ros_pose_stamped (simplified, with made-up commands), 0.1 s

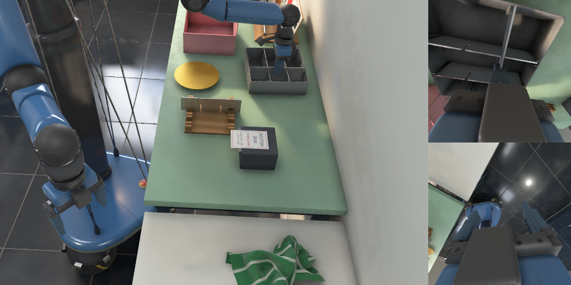R 562 -343 209, 0 0 -100, 0 -100 0, 94. L 425 569 63, -1 -1 -100, 72 -69 0, 2. Base. Camera 1092 -522 980, -45 51 -73, 72 70 5
right_pose: {position: {x: 0.5623, y: -0.3427, z: 0.2086}, orientation: {x: 1.000, y: 0.000, z: 0.000, w: 0.000}}
right_gripper: {position: 0.0940}
left_pose: {position: {x: 0.4255, y: 0.5688, z: 0.0627}, orientation: {x: 0.920, y: 0.393, z: -0.004, w: 0.002}}
left_gripper: {position: 0.0018}
base: {forward: 0.0000, left: 0.0000, turn_left: 0.000}

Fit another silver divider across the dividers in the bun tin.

right_pose: {position: {x: 0.5621, y: -0.3429, z: 0.2086}, orientation: {x: 1.000, y: 0.000, z: 0.000, w: 0.000}}
left_pose: {position: {x: 0.4257, y: 0.5689, z: 0.0533}, orientation: {x: 0.920, y: 0.393, z: -0.003, w: 0.002}}
left_gripper: {position: 0.0000}
base: {forward: -0.0001, left: 0.0000, turn_left: 0.000}
